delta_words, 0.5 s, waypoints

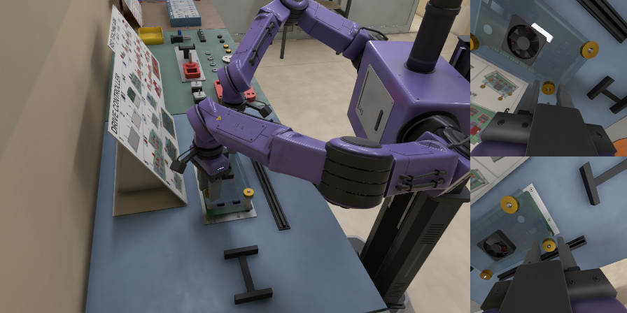R 10 615 793, 0 100 0, 12 0 99, 36. L -46 615 607, 0 100 0, 58 0 -81, 36. Base. Camera 696, 2 64 77, 100 -3 0

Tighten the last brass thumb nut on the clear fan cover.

R down 6 cw 31 close 36 L down 5 cw 31 close 36 B500500500
